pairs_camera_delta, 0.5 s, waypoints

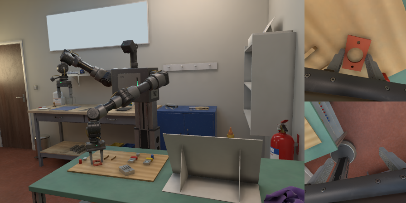R -653 -38 1693, 4 99 14, -88 -3 47, 110. L -338 364 1376, 4 99 13, -92 9 -37, 50. Base. Camera 557, -4 -99 -14

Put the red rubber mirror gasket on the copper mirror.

R: position x=+0 y=+0 z=+0 rotation rx=+0.0 ry=+0.0 rz=+0.1 | L: position x=+70 y=-68 z=-18 rotation rx=-0.5 ry=-7.5 rz=-0.7 grip=-11 | base forward=+0 left=+0 turn_left=+0.0
